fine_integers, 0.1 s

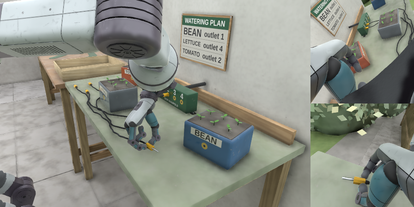R 528 -381 863, 5 -42 -91, -99 -11 0, 5, tips 24 39 133, 27 71 135, 9 56 79. L 640 621 1107, 0 0 -100, -49 87 0, 16, tips 25 -33 133, 25 -84 135, 8 -54 93. Base. Camera 226 -945 1306, 47 79 -40, 86 -51 0
52765,-38057,86273,20906,-18823,4704,470,2385,3866,13332,2718,7133,13518,877,5619,7853,64044,62095,110672,-7987,30333,56,1582,2454,-3287,13313,2547,-8388,13506,826,-5429,9317,0,0,0

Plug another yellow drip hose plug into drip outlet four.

54827,-37082,88367,22155,-17854,5057,0,2585,4466,13032,2810,6614,13278,879,5629,7854,64030,62136,110664,-7987,30332,49,1597,2482,-3265,13318,2574,-8436,13498,825,-5431,9343,14,-4,0
